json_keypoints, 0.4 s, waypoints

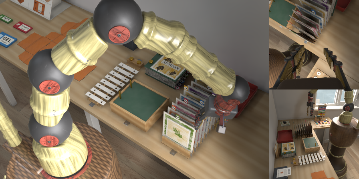R 430 -321 1054, 11 29 -95, 53 -83 -19, 60. Base. Camera -253 -620 2075, 49 45 -75, 61 -79 -8
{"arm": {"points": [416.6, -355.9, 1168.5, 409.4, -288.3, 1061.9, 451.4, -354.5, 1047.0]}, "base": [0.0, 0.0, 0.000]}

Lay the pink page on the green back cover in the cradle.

{"arm": {"points": [453.8, -382.2, 1150.8, 452.3, -312.3, 1051.8, 480.4, -329.9, 1044.8]}, "base": [0.0, -0.1, 0.000]}
